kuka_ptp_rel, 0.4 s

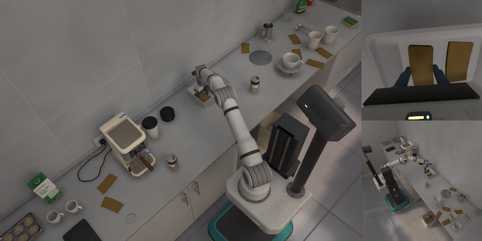R joints 113 63 54 0 64 -23, -222 -664 30, 0 0 -100, -100 1 0, 58. Torso joints 543. Base. Camera 647 333 1534, -33 -50 -80, -75 66 -11

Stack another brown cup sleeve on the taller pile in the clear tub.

PTP_REL {A1 -0.07, A2 -0.15, A3 0.23, A4 0.01, A5 -0.06, A6 0.06}
GRIP(73.3)
